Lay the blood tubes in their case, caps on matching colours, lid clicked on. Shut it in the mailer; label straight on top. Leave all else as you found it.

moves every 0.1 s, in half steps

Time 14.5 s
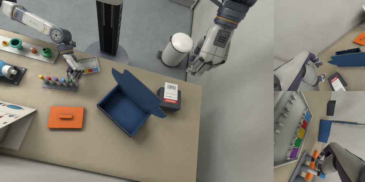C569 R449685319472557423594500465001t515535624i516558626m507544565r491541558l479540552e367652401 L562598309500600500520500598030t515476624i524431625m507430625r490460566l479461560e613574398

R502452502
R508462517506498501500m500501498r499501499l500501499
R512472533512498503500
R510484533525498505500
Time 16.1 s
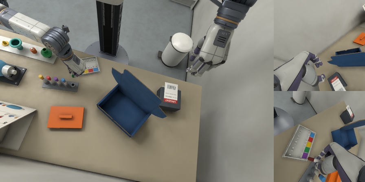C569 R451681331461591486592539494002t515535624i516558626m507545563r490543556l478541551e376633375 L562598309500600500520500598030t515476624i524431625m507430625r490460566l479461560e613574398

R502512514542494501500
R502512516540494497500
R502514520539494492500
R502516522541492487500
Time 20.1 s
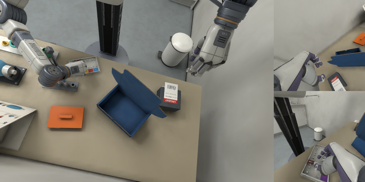C569 R452689347483584551596502528009t515530624i515564626m506544574r490540566l479539560e388644375 L562598309500600500520500598030t515476624i524431625m507430625r490460566l479461560e613574398

R493468493468510502500
R493482493462512502500e446482524
R493488493460512503500
R493488493460512501500
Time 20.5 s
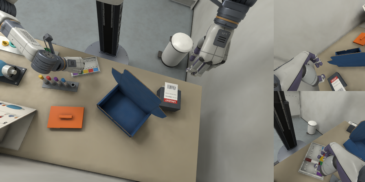C569 R451686345486595529598509519009t515530624i515564626m506544574r490540566l479539560e378641378 L562598309500600500520500598030t515476624i524431625m507430625r490460566l479461560e613574398

R493488493458514501500
R493488493458514501500
R493490493460512501500
R493492491460512501500
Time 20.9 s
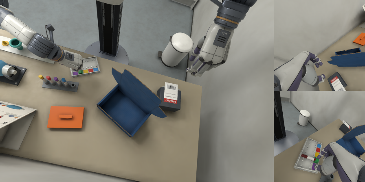C569 R450684342487599503599513507009t515530624i515564626m506544574r490540566l479539560e370640385 L562598309500600500520500598030t515476624i524431625m507430625r490460566l479461560e613574398

R493494491460514501500
R493494491458514501500
R493498491458512503500
R493500491458512503500
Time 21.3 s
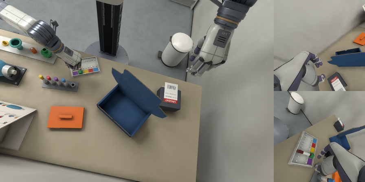C569 R448683339485596476599514495009t515529624i515564626m506544574r490540566l479539560e364640392 L562598309500600500520500598030t515476624i524431625m507430625r490460566l479461560e613574398

R493504489460514503500
R492506487460514501500
R492508487458512501500
R492508487458512503500
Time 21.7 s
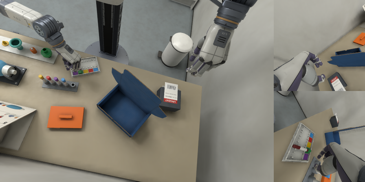C569 R447683336482586452598511482009t515529624i515564626m506544574r490540566l479539560e361644399 L562598309500600500520500598030t515476624i524431625m507430625r490460566l479461560e613574398

R492510487458512503500
R492512485458512503500
R490514483458512501500
R492512483458512501500
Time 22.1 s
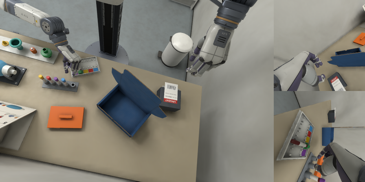C569 R445685332476570432596505472009t515529624i515564626m506544574r490540566l479539560e362651409 L562598309500600500520500598030t515476624i524431625m507430625r490460566l479461560e613574398

R492512483462512502500
R495510489470510503500
hold
R500500496494502501500
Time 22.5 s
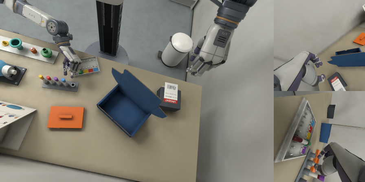C569 R444686329472557423594501466009t515529624i515564626m506544574r490540566l479539560e365658417 L562598309500600500520500598030t515476624i524431625m507430625r490460566l479461560e613574398

hold
hold
hold
R494504487
R491508473
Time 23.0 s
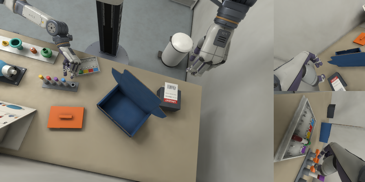C569 R444686328472557423594501466009t515529624i515564626m506544574r490540566l479539560e365658417 L562598309500600500520500598030t515476624i524431625m507430625r490460566l479461560e613574398

R488510463
R488510465500500498500
R488508469
R491506475
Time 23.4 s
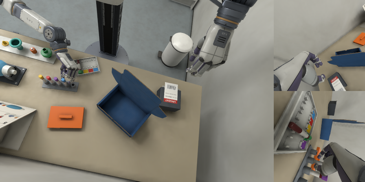C569 R442688321472557423594500466009t515529624i515564626m506544574r490540566l479539560e365657414 L562598309500600500520500598030t515476624i524431625m507430625r490460566l479461560e613574398

R494504485
hold
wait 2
Rt500505500i500495500
hold
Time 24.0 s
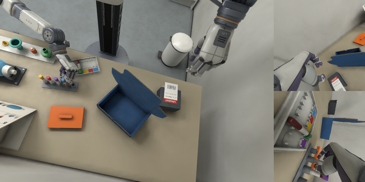C569 R441689320472557423594500466008t515530624i515563626m506544574r490540566l479539560e366657413 L562598309500600500520500598030t515476624i524431625m507430625r490460566l479461560e613574398

Rt500505500i500494500
Rt500504500i501494500
Rt500501500i500498500
Rt501505498i501494498m500500499r500500499l500500499
